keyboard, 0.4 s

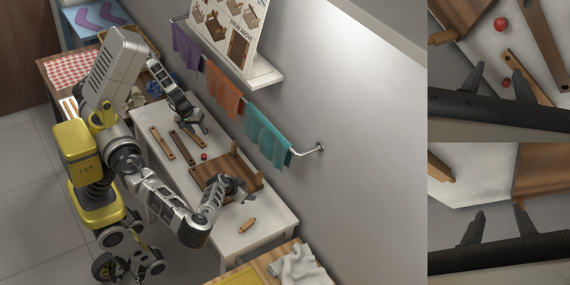R 148 1398 1153, 57 71 41, -59 0 81, 50. L -43 1386 1470, 40 92 4, -86 36 37, 50. Base. Camera 1485, 1 70 71, 100 -1 0

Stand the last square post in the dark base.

R> a1 s36 q3 L> a20 f3 w24 k12 q9 j3
